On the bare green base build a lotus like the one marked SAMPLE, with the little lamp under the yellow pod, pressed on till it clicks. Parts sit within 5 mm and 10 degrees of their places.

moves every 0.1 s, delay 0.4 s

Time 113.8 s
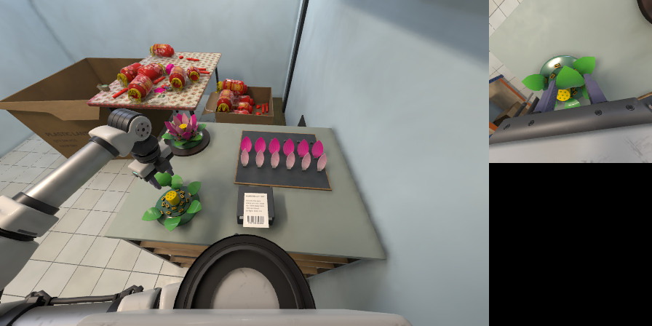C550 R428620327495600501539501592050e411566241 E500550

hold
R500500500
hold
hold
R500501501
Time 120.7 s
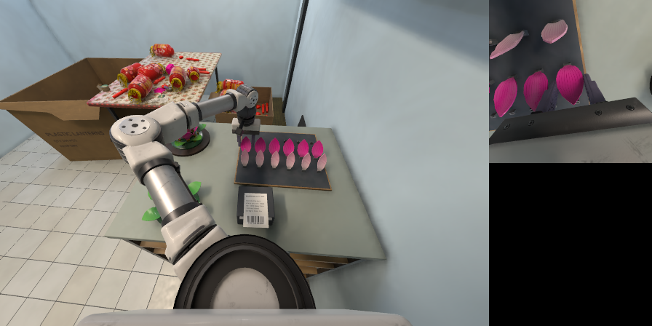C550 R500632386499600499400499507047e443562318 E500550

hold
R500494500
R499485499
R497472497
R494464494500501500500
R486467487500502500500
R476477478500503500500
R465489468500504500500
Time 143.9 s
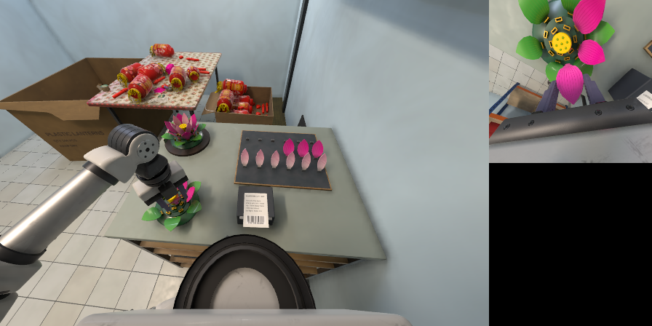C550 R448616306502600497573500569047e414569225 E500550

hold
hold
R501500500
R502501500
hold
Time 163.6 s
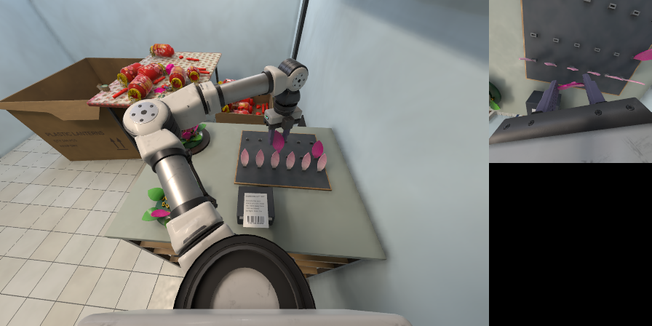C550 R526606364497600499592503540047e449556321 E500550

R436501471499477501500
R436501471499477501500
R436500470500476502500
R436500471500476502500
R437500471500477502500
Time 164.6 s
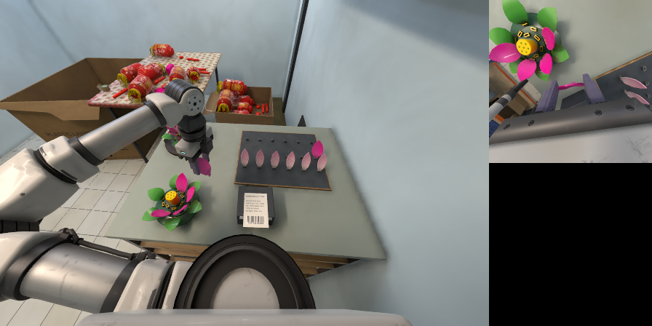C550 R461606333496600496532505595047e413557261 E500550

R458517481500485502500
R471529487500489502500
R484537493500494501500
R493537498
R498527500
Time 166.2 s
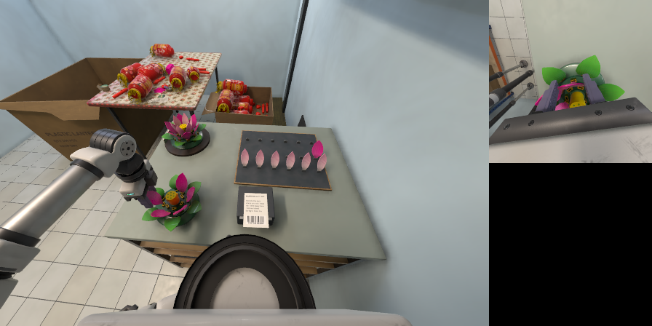C550 R422625314493600494482505598047e413567229 E500550

R500503500
R500504500
R500505500
R500506500
R500505500
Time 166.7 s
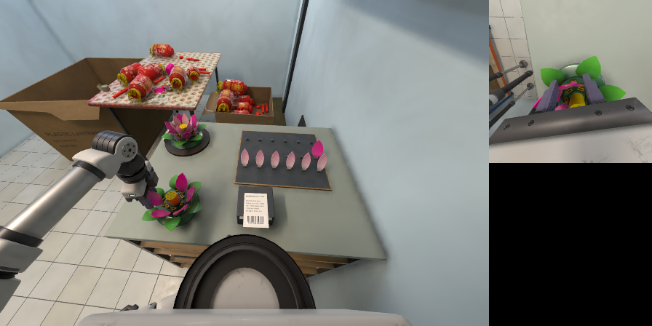C550 R422626315493600494482505598047e413568229 E500550

R500503500
hold
hold
R500500500500500500510
R500500500500500500505
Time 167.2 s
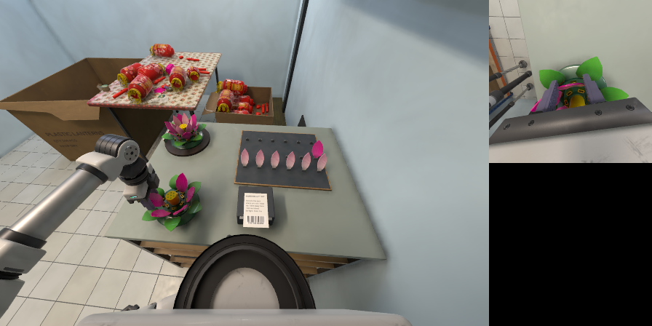C550 R422629315493600494482505598047e413569229 E500550

hold
hold
hold
hold
hold
hold
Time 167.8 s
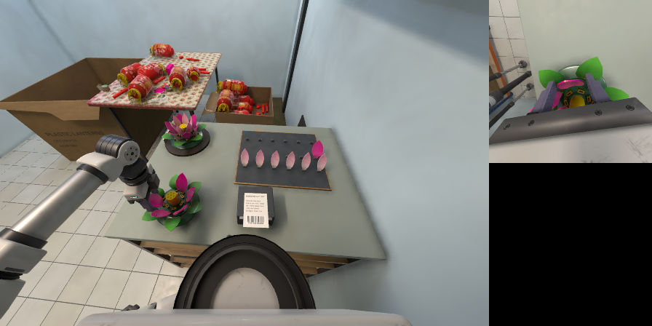C550 R422629315493600494482505598057e413569229 E500550

R500493500
R501485500
R502473501
R506467502500502500500
R516473506500506500500
R529486511499510499500
R544496518499514498500
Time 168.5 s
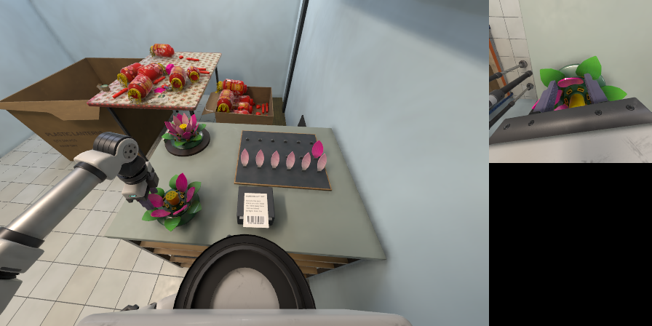C550 R422626315493600494482505598052e413568229 E500550

R555500522499518498500
R561500524500520498500
R562500525500521498500
R562500525500521498500
R563500525500521498500
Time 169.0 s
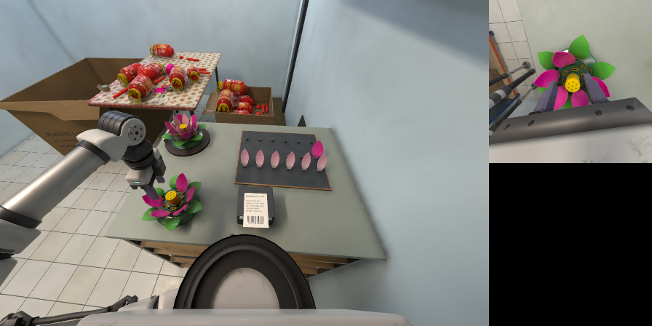C550 R433615319494600494495506600052e413562236 E500550

R563500525500520498500
R562500525500520498500
R562500525500521498500
R562500526500521498500
R563500526500521498500
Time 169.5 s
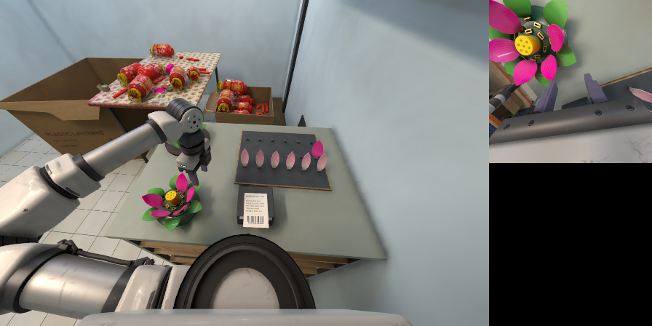C550 R465615332495600496531506595052e413561263 E500550

R563500525500521498500
R562500525501521498500
R562500525501521498500
R562500526501520498500
R563500526501520498500
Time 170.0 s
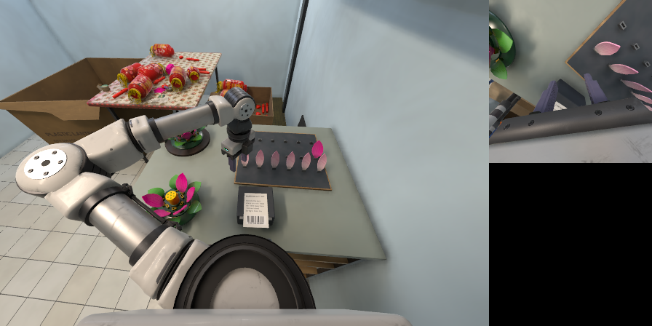C550 R497615346496600497564505577052e425560296 E500550

R563500526501521498500
R562499526501521499500
R562499526501521499500
R562500526501521498500
R562500526501521498500
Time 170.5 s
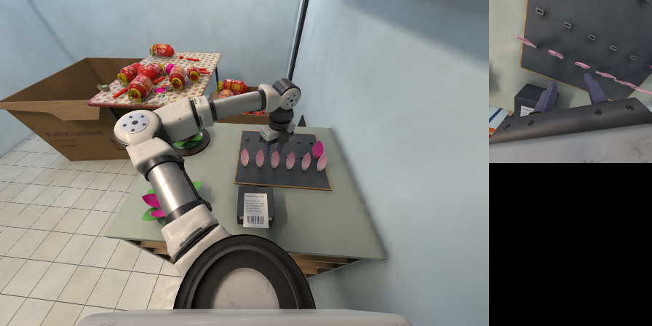C550 R529615359498600498587503549052e449561322 E500550

R559502526502519499500
R551509522502517499500
R540517518502513499500
R525517512501509499500
R512512507
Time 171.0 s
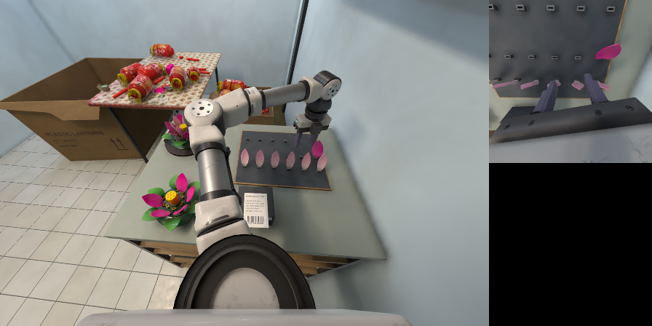C550 R558615371499600498599501517052e479563336 E500550

R503507504
hold
hold
hold
R499504501501501500500
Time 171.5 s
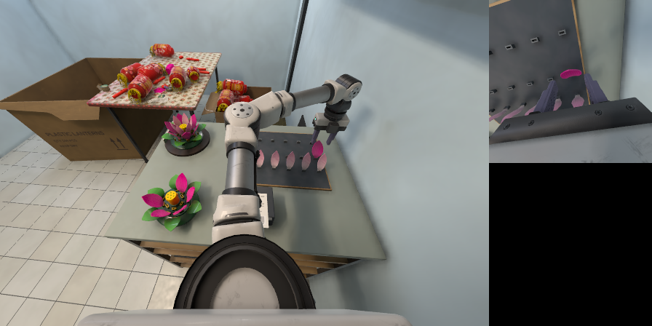C550 R579622380499600500600500492052e499567339 E500550

R500511501
R500519500
R500522500
R499518500
R499511501
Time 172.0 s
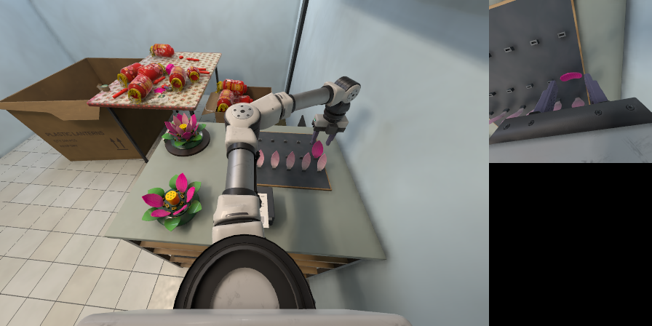C550 R579624381500600501600500492052e499568340 E500550

R500504501
hold
hold
R500500500500500500494
hold
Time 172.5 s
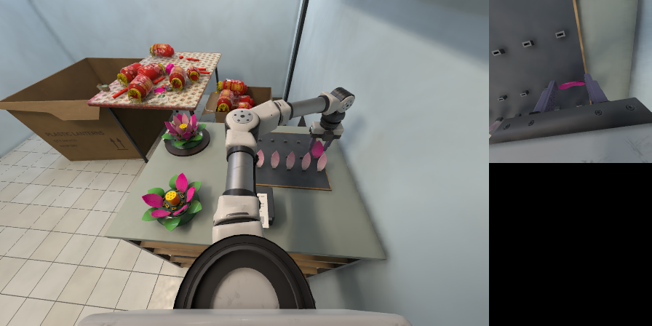C550 R579632381500600501600500492052e498572340 E500550

hold
R500500500500500500494
hold
R500500500500500500494
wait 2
R500492499
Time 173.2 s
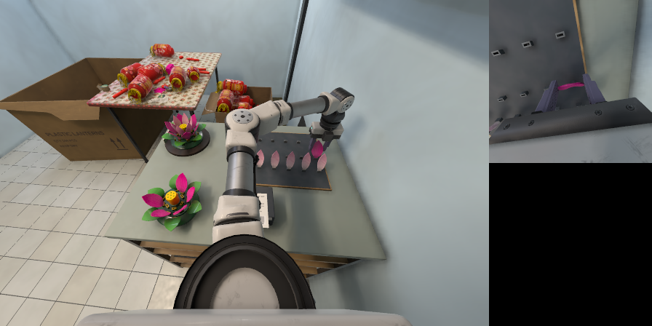C550 R579632381500600501600500492047e498572340 E500550

R499482499
R495464498500499500500
R488452496500498501500
R473448491500496501500
R458455486499494501500
R444472482499492501500
R436488479499491501500e438495485
R432498478500490501500
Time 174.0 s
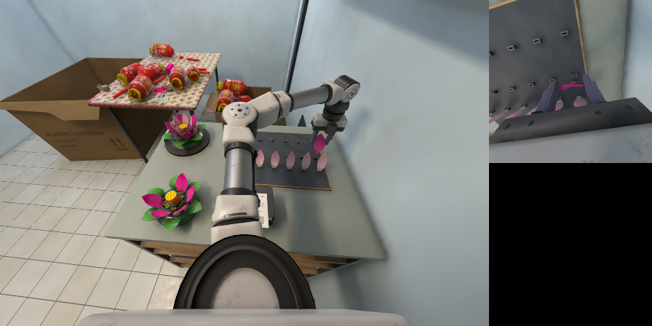C550 R577619380500600501600500493047e496565339 E500550

R431500477499489501500
R431501477499489501500
R431501477499490501500
R432501478500490501500
R432501478500490501500
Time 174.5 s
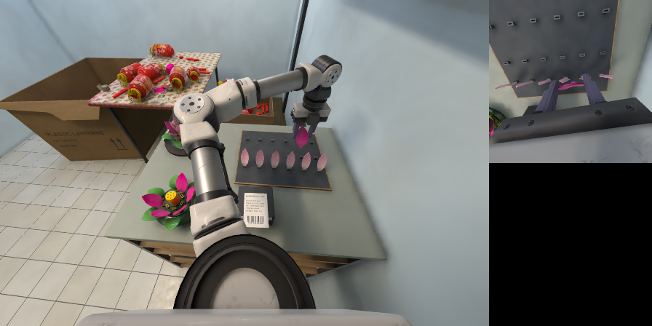C550 R549606371499600502600501507047e469558332 E500550

R432501477500490501500
R431501477500490501500
R431501478500490501500
R432501478500490501500
R432501478500490501500e472489437
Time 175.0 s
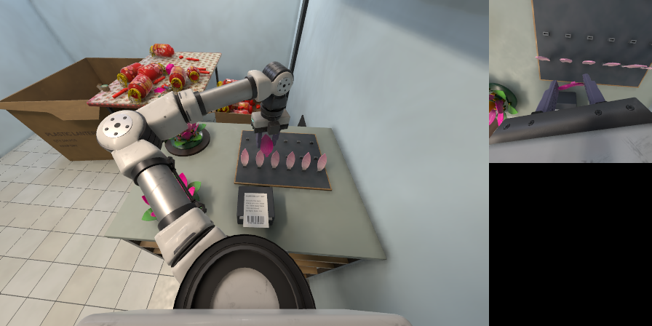C550 R515605359497600502597502525047e439558313 E500550

R432501478500490502500e477488436
R432500478500489502500e481496438
R433501479501489501500
R432502479501490501500
R434506479501491501500
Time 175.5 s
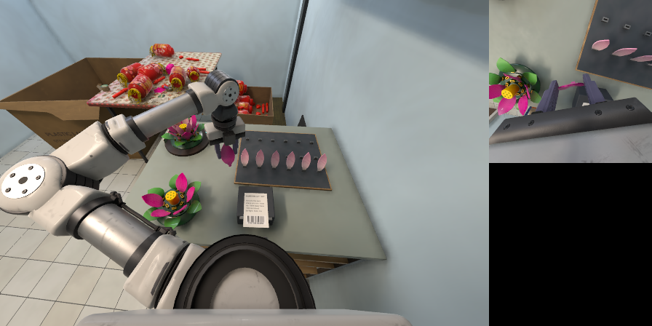C550 R480606347496600502591503542047e419559283 E500550

R439517480500491501500
R446529483500492501500
R459537488500494501500
R473537492501496501500
R487528496
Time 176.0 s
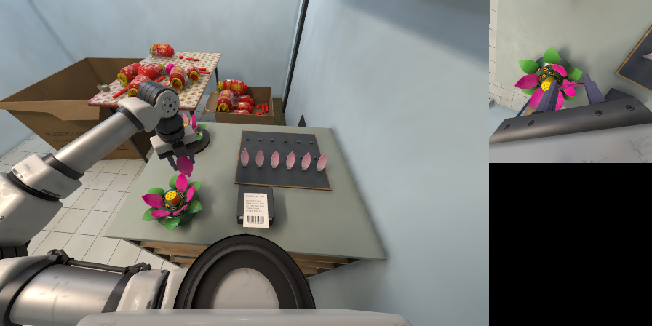C550 R446607336494600502582504557047e412562253 E500550

R495516499
R500506500
hold
R500500500
hold
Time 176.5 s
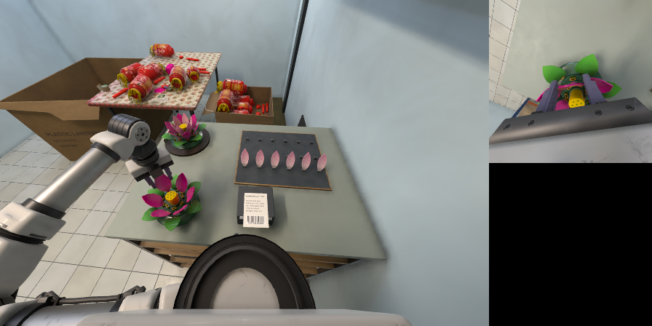C550 R427623329493600502576504565047e411571240 E500550

hold
R500501501
R500502501
R500503501
R500503500500499500500
R500503500
R500500500500500500500
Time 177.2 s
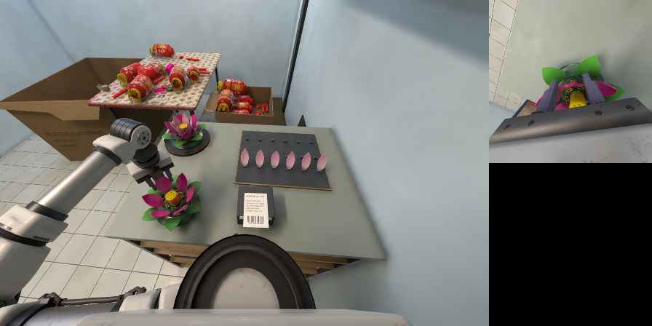C550 R427625329492600502576504565047e411572240 E500550

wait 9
R501500500
hold
R501502500
R500503500
R500503500
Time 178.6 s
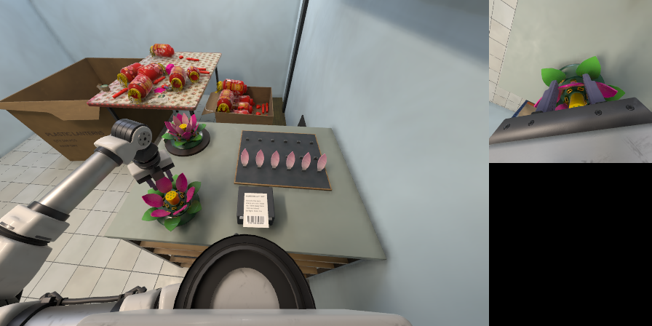C550 R427625330493600502576504565047e411572240 E500550

R500504500
R500505500
R500506500
R500505500
hold
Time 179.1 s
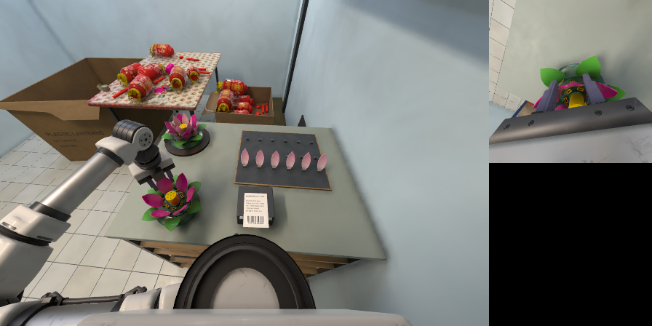C550 R427626330493600502576504565047e411573240 E500550

hold
R500500500
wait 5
R500500500500500500510
R500500500500500500505
hold
hold
hold
hold
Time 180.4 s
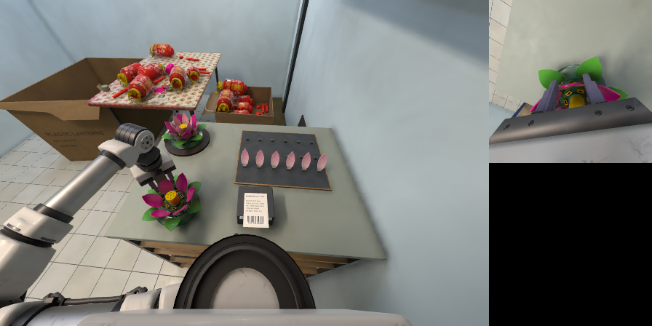C550 R427628330492600502576504565047e411574240 E500550

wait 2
R500493500
R500485500
R500473500
R503468501499499500500
R511474506499496500500
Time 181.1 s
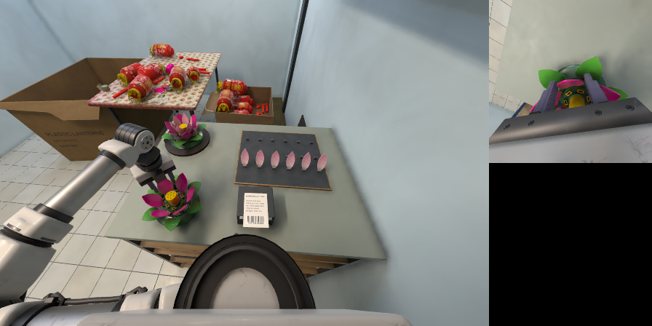C550 R427628329493600502576504565052e411574240 E500550

R521487512499493499494
R535496519498489499500
R547499525496486499500
R555500530496483499494
R557500531496482499500
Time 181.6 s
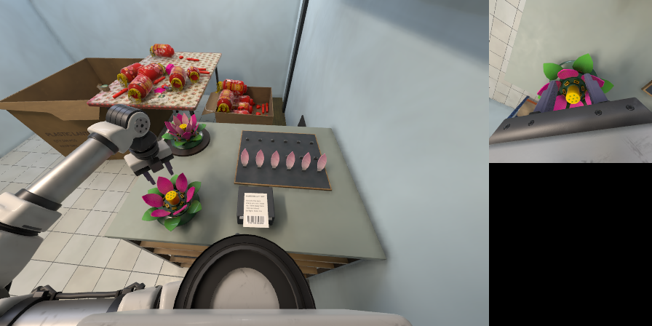C550 R430616331492600501573505568052e411567243 E500550

R558500531496482499494
R559500531496482499500
R559500532496481500494
R558500532496481500500
R557499532496482500494
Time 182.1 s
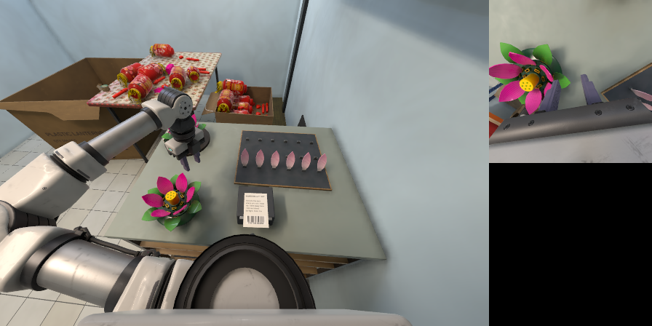C550 R455615345494600494553509585034e413562267 E500550

R555499530496483500500
R548500526497485501494
R538501520498488501500
R524503512499493501500
R512505506499496500500
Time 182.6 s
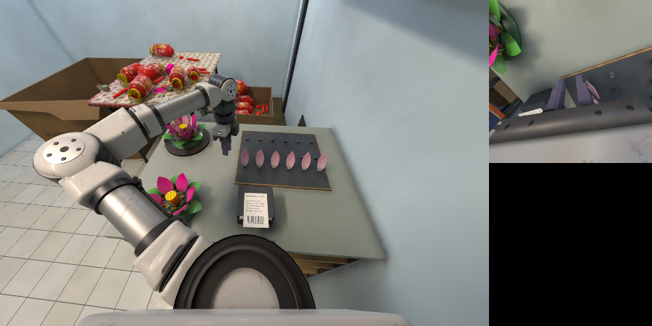C550 R485615362497599485523516596022e427558298 E500550

hold
hold
R500500500501501500497
hold
R500500500500500500500
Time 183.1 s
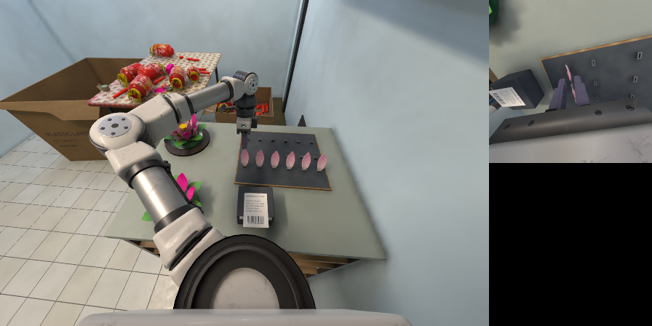C550 R499616369498598481508519598016e439558313 E500550

hold
hold
hold
R501504498
R501509496
R500515495500500501500
